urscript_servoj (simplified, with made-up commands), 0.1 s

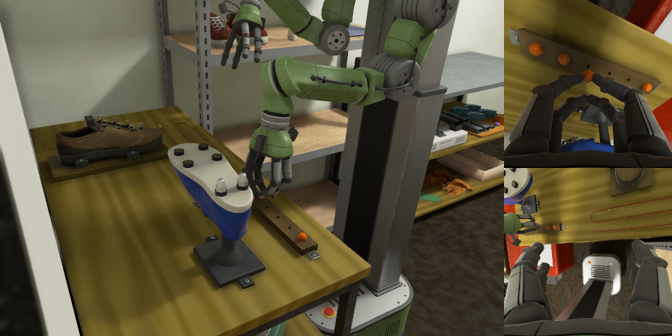R joints 15 -34 31 137 144 151 -148, 344 -163 268, 37 32 -87, 0 -94 -34, 126, tips 18 -74 147, 18 74 147, -18 74 147, -18 -74 147. L joints -1 -7 15 94 139 113 74, 470 207 67, 17 6 -98, -35 94 0, 11, tips 18 13 146, 18 -14 146, -18 -6 144, -18 6 144. Torso joints 826. Base. Camera 872 879 538, -43 -77 -47, -88 47 2
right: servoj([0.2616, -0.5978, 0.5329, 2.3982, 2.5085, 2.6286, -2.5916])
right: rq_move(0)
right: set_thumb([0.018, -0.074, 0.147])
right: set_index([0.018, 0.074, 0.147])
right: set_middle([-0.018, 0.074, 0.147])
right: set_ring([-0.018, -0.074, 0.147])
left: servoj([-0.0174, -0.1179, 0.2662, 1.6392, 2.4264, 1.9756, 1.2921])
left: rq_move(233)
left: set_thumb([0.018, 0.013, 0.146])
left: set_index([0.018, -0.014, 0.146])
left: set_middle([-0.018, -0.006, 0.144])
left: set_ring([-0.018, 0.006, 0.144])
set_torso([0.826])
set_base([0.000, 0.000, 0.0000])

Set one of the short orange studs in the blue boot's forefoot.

left: servoj([-0.0390, -0.1245, 0.3553, 1.6898, 2.2242, 2.2324, 1.4812])
left: rq_move(255)
left: set_thumb([0.018, 0.003, 0.142])
left: set_index([0.018, 0.001, 0.140])
left: set_middle([-0.018, 0.003, 0.140])
left: set_ring([-0.018, -0.002, 0.140])
